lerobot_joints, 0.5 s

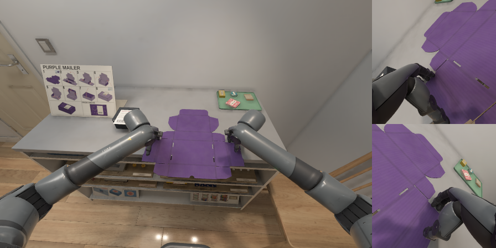R joints 28 47 -41 105 35 -79 41, 566 -210 876, -22 -11 -97, 97 9 -23, 55, tips 17 11 124, 27 82 125, 6 83 125, -16 83 121. L joints 25 47 -40 111 33 -81 44, 540 193 879, -22 9 -97, -97 9 23, 96, tips 17 13 122, 29 -105 124, 6 -106 124, -18 -107 121. Torso joints 693. Base. Camera 124 4 1450, 71 4 -71, 5 -100 0
{"right_j1.pos": 28.2, "right_j2.pos": 46.8, "right_j3.pos": -40.8, "right_j4.pos": 105.3, "right_j5.pos": 35.2, "right_j6.pos": -78.7, "right_j7.pos": 40.6, "right_grip.pos": 57, "right_thumb_x.pos": 17.0, "right_thumb_y.pos": 10.8, "right_thumb_z.pos": 123.8, "right_index_x.pos": 26.7, "right_index_y.pos": 81.8, "right_index_z.pos": 124.5, "right_middle_x.pos": 5.6, "right_middle_y.pos": 82.7, "right_middle_z.pos": 124.8, "right_ring_x.pos": -15.8, "right_ring_y.pos": 83.0, "right_ring_z.pos": 121.1, "left_j1.pos": 24.7, "left_j2.pos": 47.0, "left_j3.pos": -40.1, "left_j4.pos": 111.3, "left_j5.pos": 33.2, "left_j6.pos": -80.6, "left_j7.pos": 43.6, "left_grip.pos": 100, "left_thumb_x.pos": 16.9, "left_thumb_y.pos": 12.8, "left_thumb_z.pos": 121.9, "left_index_x.pos": 28.9, "left_index_y.pos": -104.9, "left_index_z.pos": 123.9, "left_middle_x.pos": 5.6, "left_middle_y.pos": -106.3, "left_middle_z.pos": 124.5, "left_ring_x.pos": -18.0, "left_ring_y.pos": -107.0, "left_ring_z.pos": 121.0, "t1.pos": 692.5, "forward.pos": 0.0, "left.pos": 0.0, "turn_left.pos": 0.0}

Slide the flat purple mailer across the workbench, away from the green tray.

{"right_j1.pos": 28.5, "right_j2.pos": 46.6, "right_j3.pos": -40.9, "right_j4.pos": 104.9, "right_j5.pos": 35.5, "right_j6.pos": -79.0, "right_j7.pos": 40.5, "right_grip.pos": 57, "right_thumb_x.pos": 17.1, "right_thumb_y.pos": 10.6, "right_thumb_z.pos": 123.8, "right_index_x.pos": 26.8, "right_index_y.pos": 81.9, "right_index_z.pos": 124.9, "right_middle_x.pos": 5.6, "right_middle_y.pos": 82.5, "right_middle_z.pos": 125.1, "right_ring_x.pos": -16.1, "right_ring_y.pos": 82.8, "right_ring_z.pos": 121.1, "left_j1.pos": 25.0, "left_j2.pos": 46.7, "left_j3.pos": -40.3, "left_j4.pos": 110.7, "left_j5.pos": 33.7, "left_j6.pos": -81.0, "left_j7.pos": 43.3, "left_grip.pos": 100, "left_thumb_x.pos": 17.0, "left_thumb_y.pos": 12.7, "left_thumb_z.pos": 121.9, "left_index_x.pos": 28.9, "left_index_y.pos": -105.8, "left_index_z.pos": 123.9, "left_middle_x.pos": 5.6, "left_middle_y.pos": -104.3, "left_middle_z.pos": 125.5, "left_ring_x.pos": -18.0, "left_ring_y.pos": -107.0, "left_ring_z.pos": 121.0, "t1.pos": 692.4, "forward.pos": -11.5, "left.pos": 0.0, "turn_left.pos": 0.1}
